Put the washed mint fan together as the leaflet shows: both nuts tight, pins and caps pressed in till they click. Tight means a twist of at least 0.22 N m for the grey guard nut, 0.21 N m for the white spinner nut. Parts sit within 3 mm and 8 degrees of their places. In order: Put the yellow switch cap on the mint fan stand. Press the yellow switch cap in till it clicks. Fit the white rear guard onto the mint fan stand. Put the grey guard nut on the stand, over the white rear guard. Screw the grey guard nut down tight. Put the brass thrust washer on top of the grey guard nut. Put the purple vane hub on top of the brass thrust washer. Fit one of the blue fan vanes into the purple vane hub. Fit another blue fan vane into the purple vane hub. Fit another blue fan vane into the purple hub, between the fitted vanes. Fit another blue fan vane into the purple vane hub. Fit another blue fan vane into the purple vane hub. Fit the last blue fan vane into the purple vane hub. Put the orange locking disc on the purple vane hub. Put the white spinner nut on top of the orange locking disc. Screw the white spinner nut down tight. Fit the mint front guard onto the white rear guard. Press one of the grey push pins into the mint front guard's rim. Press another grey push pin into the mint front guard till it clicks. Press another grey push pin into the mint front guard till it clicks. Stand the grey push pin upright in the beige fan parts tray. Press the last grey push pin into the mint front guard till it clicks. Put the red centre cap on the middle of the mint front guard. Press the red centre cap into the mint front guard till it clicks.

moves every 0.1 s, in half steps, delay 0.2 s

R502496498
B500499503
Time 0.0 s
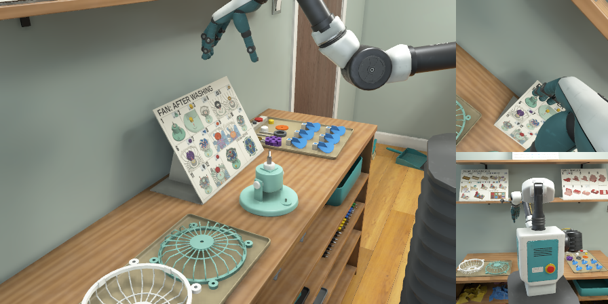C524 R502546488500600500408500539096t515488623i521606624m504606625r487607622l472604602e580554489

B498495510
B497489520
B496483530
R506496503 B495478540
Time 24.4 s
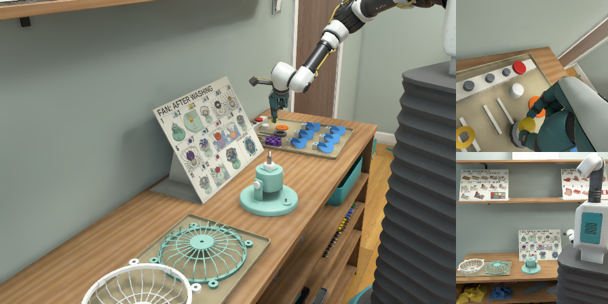C524 R545635625500600500496500600009t515530625i515563625m507545563r490543556l478542551e612547627

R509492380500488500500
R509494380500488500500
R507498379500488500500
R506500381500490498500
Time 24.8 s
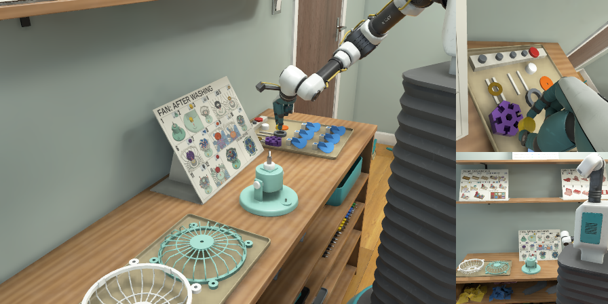C524 R546633603499600500488500599009t515530625i515563625m507545563r490543556l478542551e621572612

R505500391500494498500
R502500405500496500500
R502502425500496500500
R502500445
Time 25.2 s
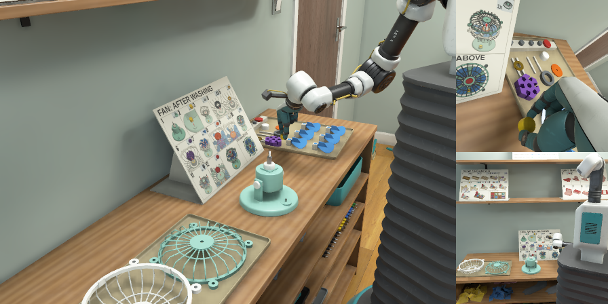C524 R547633578500600500482500598009t515530625i515563625m507545563r490543556l478542551e625590586

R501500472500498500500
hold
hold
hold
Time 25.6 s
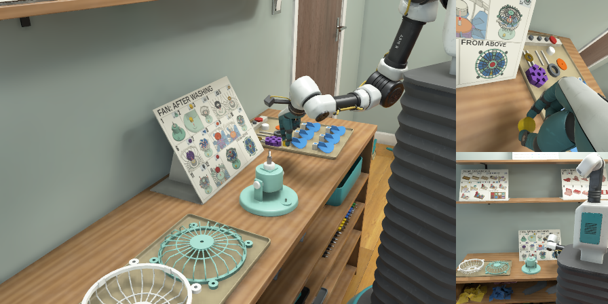C524 R547633571500600500481500598009t515530625i515563625m507545563r490543556l478542551e626593577

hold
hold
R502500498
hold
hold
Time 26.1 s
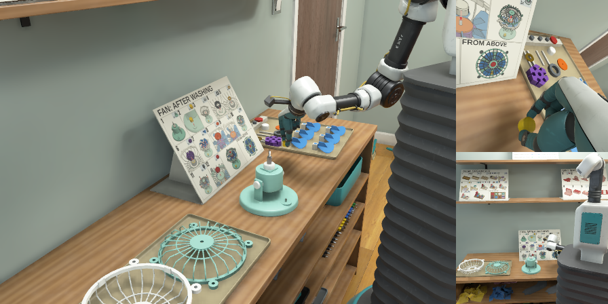C524 R547633571500600500481500598009t515530625i515563625m507545563r490543556l478542551e626593577

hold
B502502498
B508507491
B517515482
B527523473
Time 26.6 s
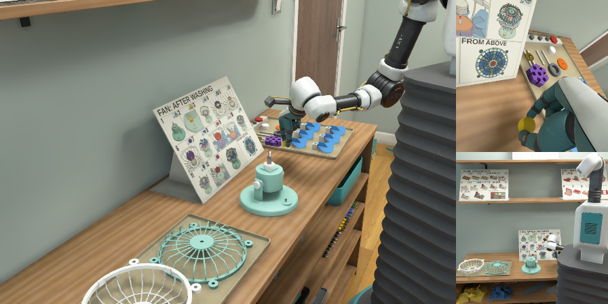C524 R548634571500600500482500598009t515530625i515563625m507545563r490543556l478542551e626593576

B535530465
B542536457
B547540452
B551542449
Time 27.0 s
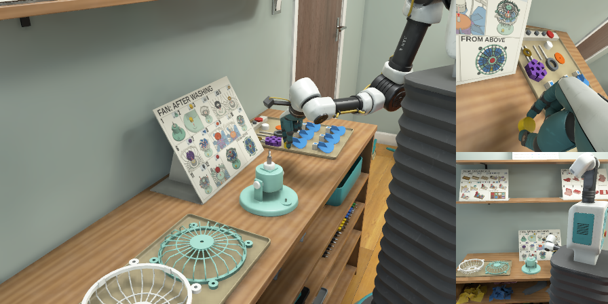C524 R548634564500600500491500600009t515530625i515563625m507545563r490543556l478542551e626593561

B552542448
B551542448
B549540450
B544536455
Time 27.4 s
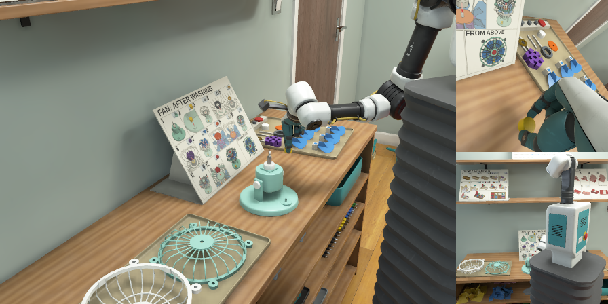C524 R546634555500600500507500600009t515530625i515563625m507545563r490543556l478542551e624593541

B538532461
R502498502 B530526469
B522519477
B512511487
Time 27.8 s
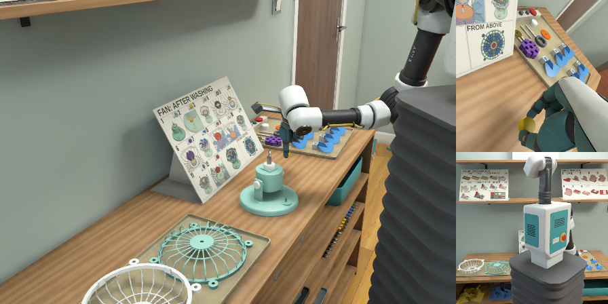C524 R544634548500600500518500598009t515530625i515563625m507545563r490543556l478542551e620593526

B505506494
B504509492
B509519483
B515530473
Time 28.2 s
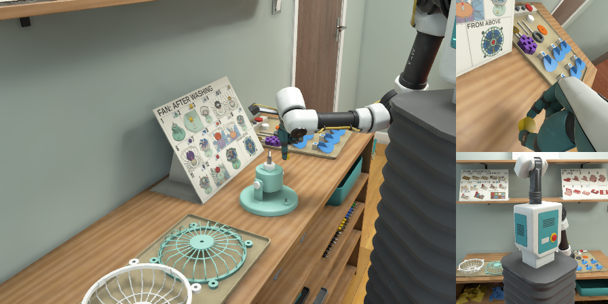C524 R544634547500600500521500598009t515530625i515563625m507545563r490543556l478542551e620593522

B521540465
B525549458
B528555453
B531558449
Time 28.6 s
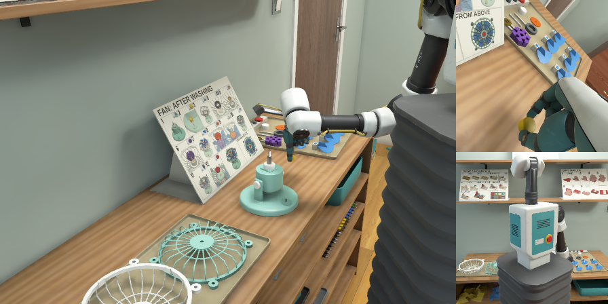C524 R548634540500600500529500596009t515530625i515563625m507545563r490543556l478542551e620593504

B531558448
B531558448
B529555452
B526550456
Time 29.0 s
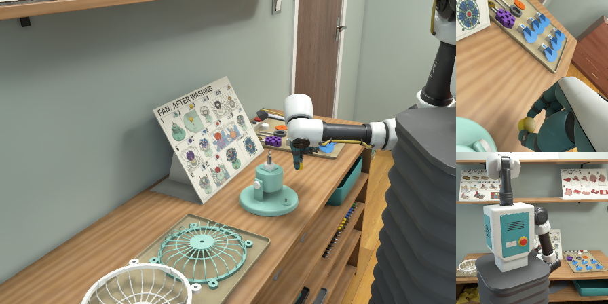C524 R552633525500600500543500590009t515530625i515563625m507545563r490543556l478542551e619593481

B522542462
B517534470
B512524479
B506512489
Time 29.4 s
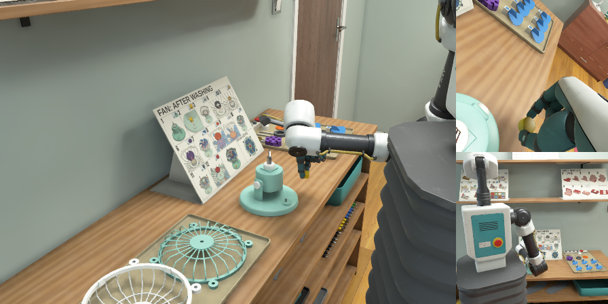C524 R553634513500600500554500584009t515530625i515563625m507545563r490543556l478542551e615593463

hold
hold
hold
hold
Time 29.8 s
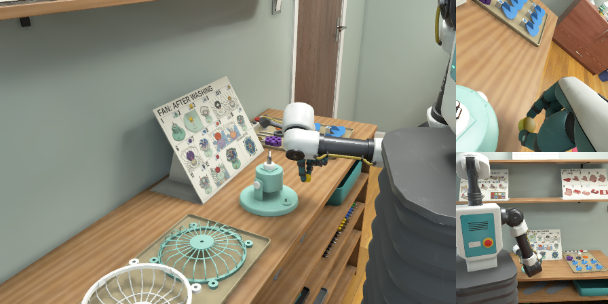C524 R554634510500600500556500583009t515530625i515563625m507545563r490543556l478542551e614593459

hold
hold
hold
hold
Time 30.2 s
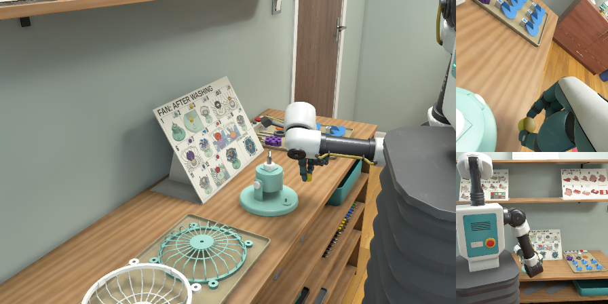C524 R554634511500600500556500583009t515530625i515563625m507545563r490543556l478542551e614593459

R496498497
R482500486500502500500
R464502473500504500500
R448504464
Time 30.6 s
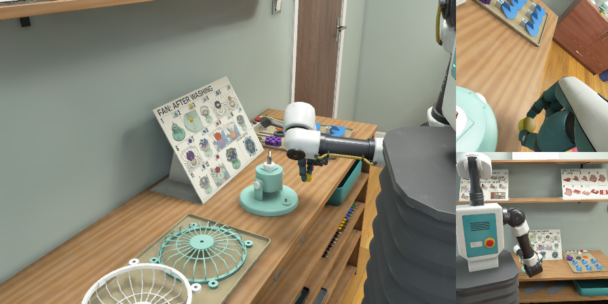C524 R553634510500600500556500583009t515530625i515563625m507545563r490543556l478542551e612593458

R438504460
R443502467
R456502475
R474512485
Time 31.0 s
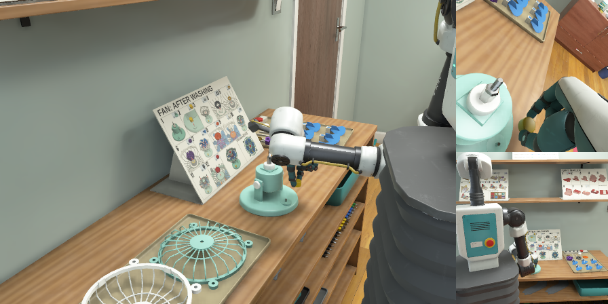C524 R541635503500600500558500582009t515530625i515563625m507545563r490543556l478542551e600595449

R489522492
R498528498
R500528500
R500518498
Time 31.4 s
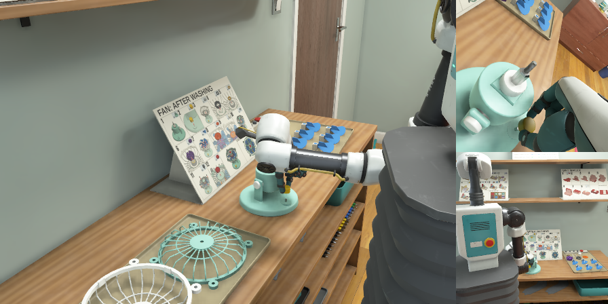C524 R538640501500600500557500582009t515530625i515563625m507545563r490543556l478542551e596595446

hold
R500498498
hold
hold
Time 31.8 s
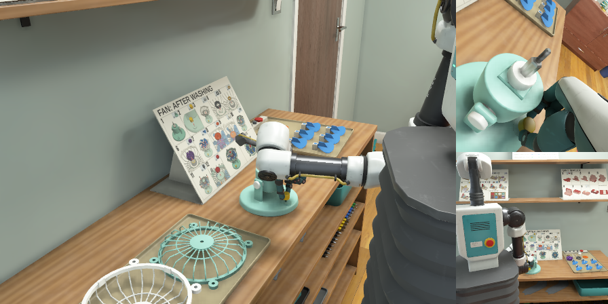C524 R538642501500600500557500582009t515530625i515563625m507545563r490543556l478542551e596595446

R502500498
R502504498
R500506498
R500506498
R500504498
hold
